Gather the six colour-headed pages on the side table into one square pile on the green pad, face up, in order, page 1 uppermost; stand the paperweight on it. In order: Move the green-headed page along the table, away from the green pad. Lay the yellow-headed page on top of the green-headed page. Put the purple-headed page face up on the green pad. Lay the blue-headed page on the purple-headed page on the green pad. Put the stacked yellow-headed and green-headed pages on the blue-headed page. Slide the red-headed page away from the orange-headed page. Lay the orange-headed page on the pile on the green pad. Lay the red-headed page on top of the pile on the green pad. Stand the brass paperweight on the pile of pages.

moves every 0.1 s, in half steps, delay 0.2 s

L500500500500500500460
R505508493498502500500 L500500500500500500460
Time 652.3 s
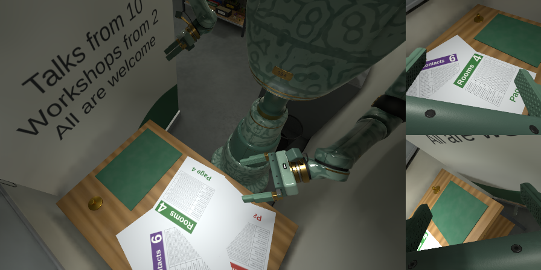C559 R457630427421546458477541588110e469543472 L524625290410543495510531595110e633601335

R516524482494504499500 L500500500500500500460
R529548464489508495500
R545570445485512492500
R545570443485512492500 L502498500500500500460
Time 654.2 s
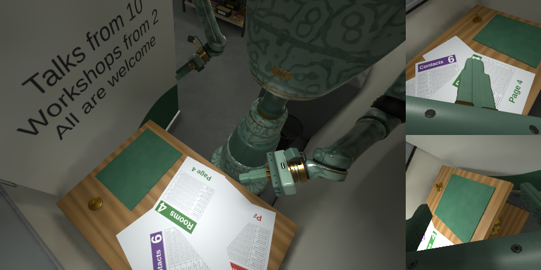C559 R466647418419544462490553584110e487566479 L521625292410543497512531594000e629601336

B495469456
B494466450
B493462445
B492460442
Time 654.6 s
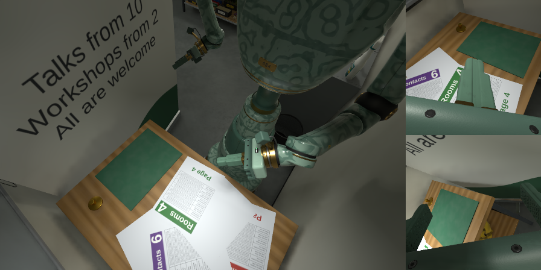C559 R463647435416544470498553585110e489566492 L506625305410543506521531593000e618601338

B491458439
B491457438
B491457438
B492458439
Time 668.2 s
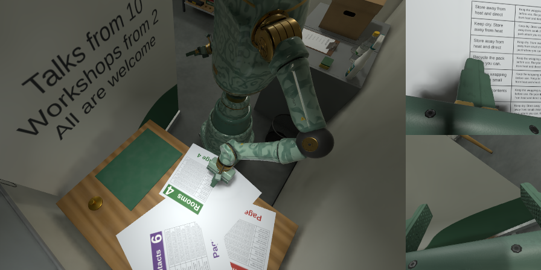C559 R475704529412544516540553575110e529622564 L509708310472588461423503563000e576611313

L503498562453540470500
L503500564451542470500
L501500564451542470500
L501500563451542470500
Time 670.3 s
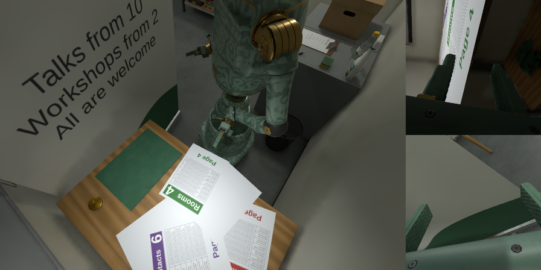C559 R475704530412544516540553575110e529622564 L512711356452525416512597522044e570653353

L487500476
L473498451
L465498440
L470498448
L481498468
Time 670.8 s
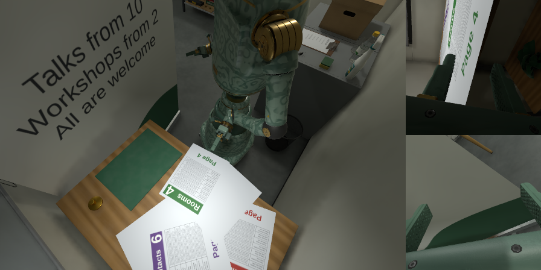C559 R475704529412544516540553575110e529622564 L508711348452525416512597522044e567652348

hold
L500500500
L502500500500498500460
L500500500500498500460
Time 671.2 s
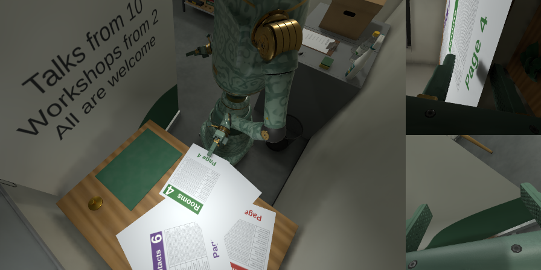C559 R475704530412544516540553575110e529622564 L505711344452525416512597522044e565651346

L500500500500500500460
hold
hold
hold
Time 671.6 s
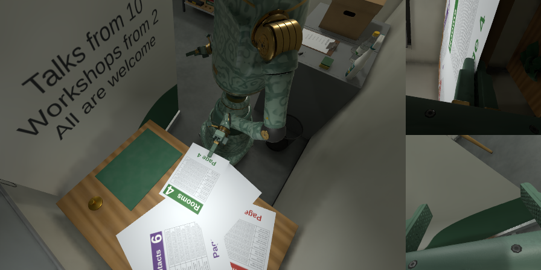C559 R475704530412544516540553575110e529622564 L505711344452525416512597522002e565651346

L522486483504502497500
L545474463507502495500
L567468444509504495500
L578470435509504495500
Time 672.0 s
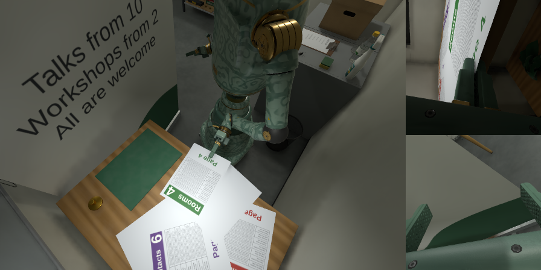C559 R475704530412544516540553575110e529622564 L510708340452529417515596525002e569647340

L583476430507504495500
L583482430504504497500
L585484430504504497500e523430450
L587486431504504497500e518430453
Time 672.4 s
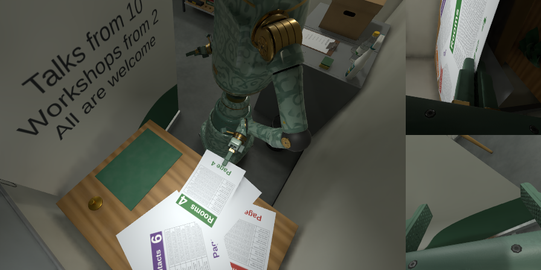C559 R475704530412544516540553575110e529622564 L526703326450535420518594530002e578632327

L587488429504504497500
L587490429502504498500
L587496431502504498500
L588504433500504500500
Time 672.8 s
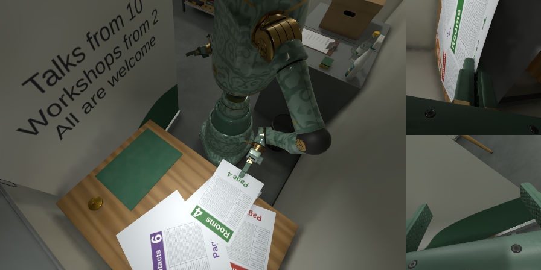C559 R475704530412544516540553575110e529622564 L545701312448537423521593531002e582618318

L590514435496504503500
L590522437494504503500
L589532443493504505500
L585536446491502505500
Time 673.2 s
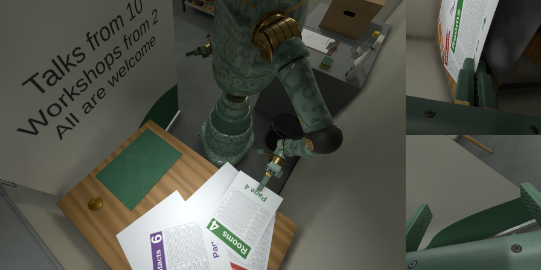C559 R475704530412544516540553575110e529622564 L563703298445535424520594528002e585615319

L573536456491502505500
L556530466492500503500
L532518483496500503500
hold
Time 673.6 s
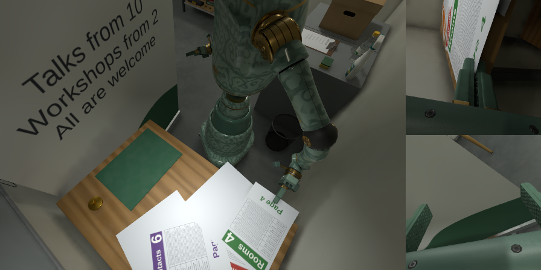C559 R475704530412544516540553575110e529622564 L578710288441528424517596522002e590625328

hold
hold
L500500500
hold
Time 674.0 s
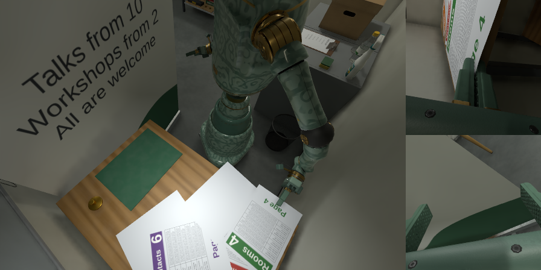C559 R475704530412544516540553575110e529622564 L580711287441527424516596522002e590627329

L500500500500500498511
hold
L500498500500500500500
hold
L508498511500500500531
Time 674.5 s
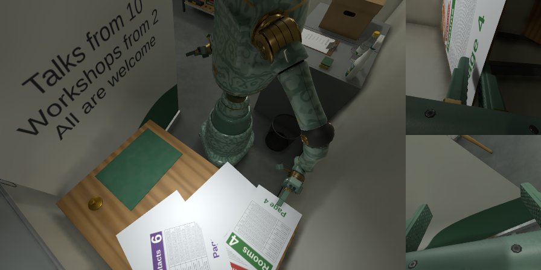C559 R475704530412544516540553575110e529622564 L580711287442527424517596522013e590627329

L523496531502500498500
L524496553504500497500
L505494568504504497500
L472498573500506500500
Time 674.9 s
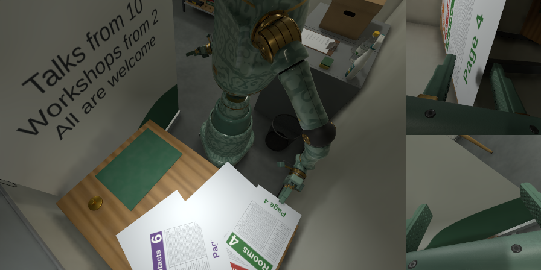C559 R475704530412544516540553575110e529622564 L583710293442529424518596523044e592626330

L443500569498508502500
L424502563498510502500
L417502560496512503500e477514497
L419504560496512503500
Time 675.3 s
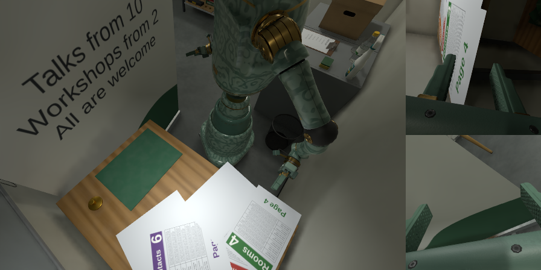C559 R475704530412544516540553575110e529622564 L573710308438529427519596522044e592626330

L419504560499510504500
L427502553498510502500
L441502543498508502500
L461500528498506502500
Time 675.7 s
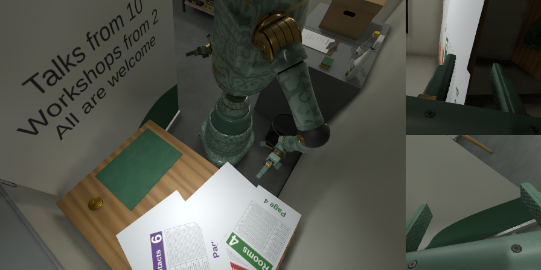C559 R475704530412544516540553575110e529622564 L557711320433526431518596519044e587630330

L482500515
hold
hold
hold
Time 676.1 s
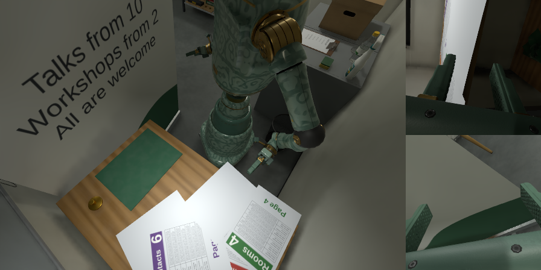C559 R475704530412544516540553575110e529622564 L552711323431525432518597518044e586631331

L481500480
L463498463
L453498454
L458498457
L474498475
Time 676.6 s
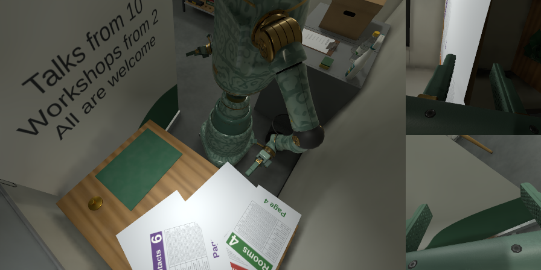C559 R475704530412544516540553575110e529622564 L548711320431525433518597518044e584631329

L491498491
hold
L500500500500500500460
L500500500500500500460
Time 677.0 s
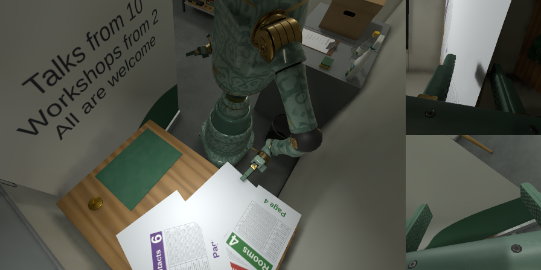C559 R475704530412544516540553575110e529622564 L542711314431525433518597518044e581629326

L500500500500500500474
hold
hold
hold
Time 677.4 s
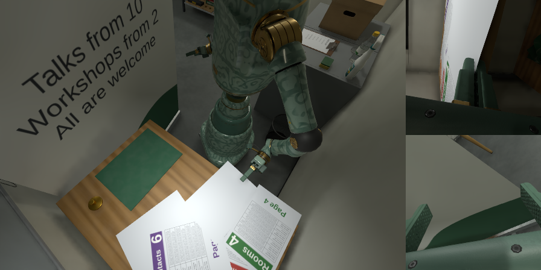C559 R475704530412544516540553575110e529622564 L542711314431525433518597518002e581629326

L492468499
L481436497
L473412494502500498500
L469400492
L466392487
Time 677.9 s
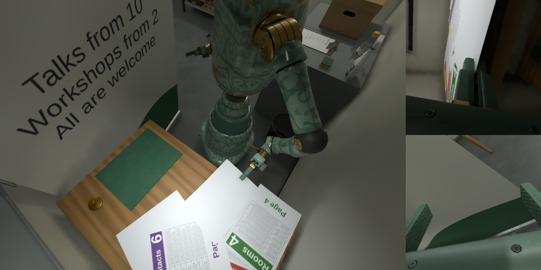C559 R475704530412544516540553575110e529622564 L539700313431527432519596519002e581620320

L467392480500502500500
L466396470502502500500
L464400459
L460408447500500500500
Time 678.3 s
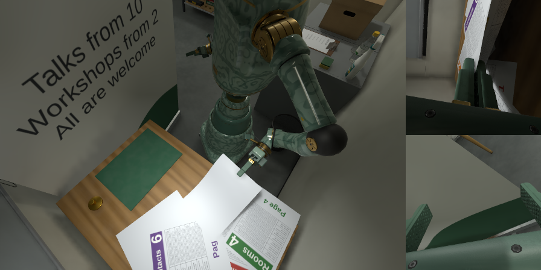C559 R475704530412544516540553575110e529622564 L533681311431528433520596520002e580606312

L457414439
L456420433502502500500
L458424431506506503500e490390503
L464424430513512506500e490386514
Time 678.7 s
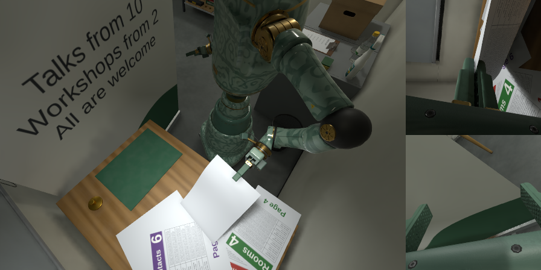C559 R475704530412544516540553575110e529622564 L525662299431529434521596520002e576584307

L474422431521518509500e481380523
L488426429538520511500
L504434429554516511500
L527448434568504507500
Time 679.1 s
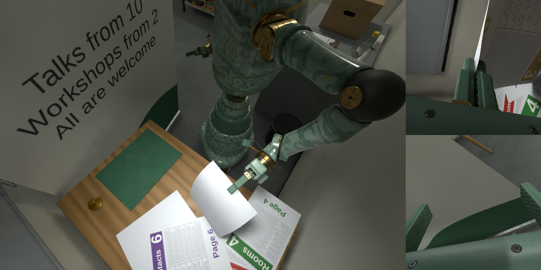C559 R475704530412544516540553575110e529622564 L518645283422534447517592534002e571554311

L544464439575494504500
L549474449578482507500
L546482455576470512500e491486505
L539488464573458514500
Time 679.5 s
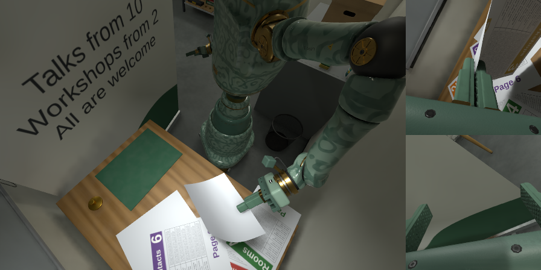C559 R475704530412544516540553575110e529622564 L525636270421551468511565575002e568542317

L536492469571450514500
L533494473567446517500
L533496475564446521500
L531500477560446526500
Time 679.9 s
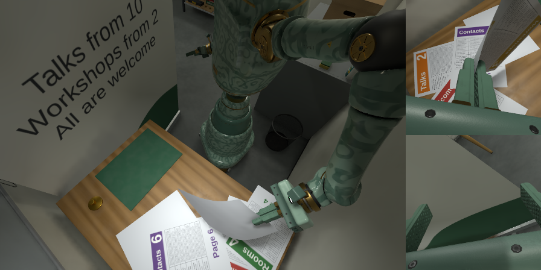C559 R475704530412544516540553575110e529622564 L533634263425558470478520595002e568541317

L531502477558444528500
L531504477555442531500
L531506479553440533500
L530508482549440536500
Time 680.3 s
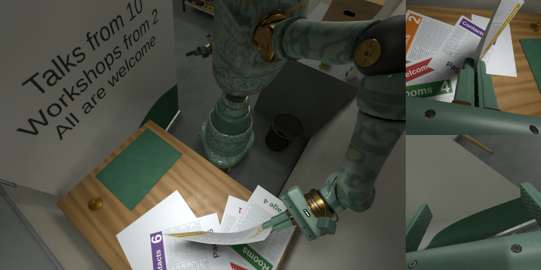C559 R475704529412544516540553575110e529622564 L540634258426557465443474578002e571543317

L528508482548440538500
L526512482544440542500
L522514483541442545500
L518516485537442549500
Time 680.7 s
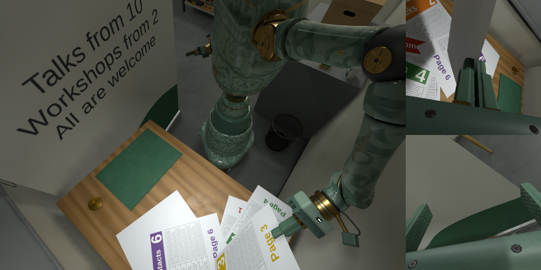C559 R475704530412544516540553575110e529622564 L546636254428551452431436534002e577546317

L516518488533442552500
L514522488532442554500e528534496
L515528490530444552500e521538493
L521550505522458539500
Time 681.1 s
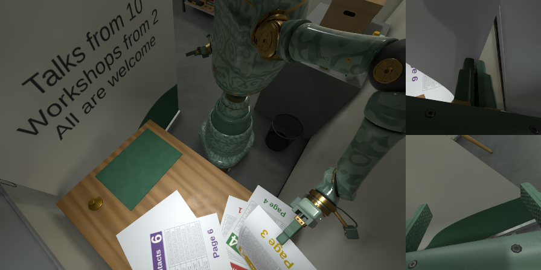C559 R475704530412544516540553575110e529622564 L549640251435539435456411490002e584552316

L530572524513474522500
L543574549509490507500
L554564567508496497500
L557562575509500493500
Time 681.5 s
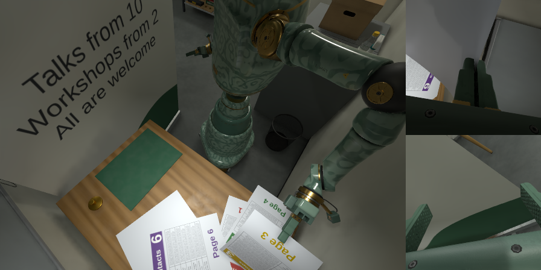C559 R475704529412544516540553575110e529622564 L555653256443536426478407472002e586563314

L555568573509500493500
L551580564511500492500
L544588556513500490500
L537594549514500488500
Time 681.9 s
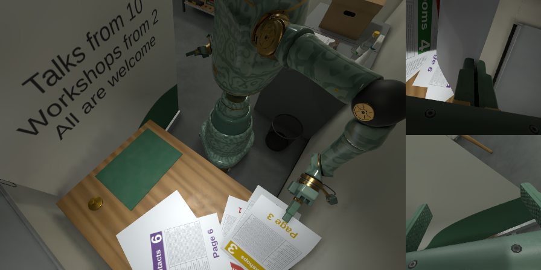C559 R475704530412544516540553575110e529622564 L566665269445542428474409467002e586569312

L532598544516500488500
L529596536516500488500
L527590533514498488500
L525580531512498488500e489566506
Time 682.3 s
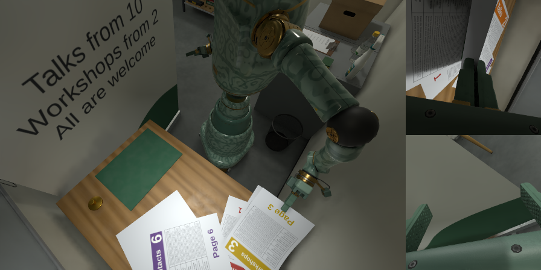C559 R475704530412544516540553575110e529622564 L574687280448555434466416457002e579589308

L522572529511500490500e497556510
L524560527509500493500
L517552522507498495500
L510532513
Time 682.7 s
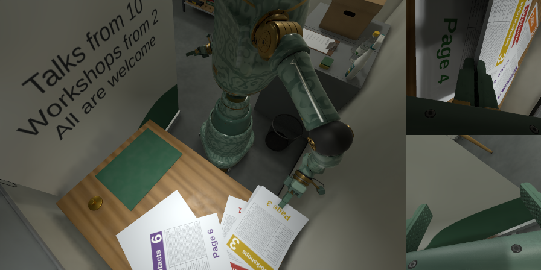C559 R475704530412544516540553575110e529622564 L578701285451562438462422451002e578599310

L503512506502500498500
hold
hold
L493498505
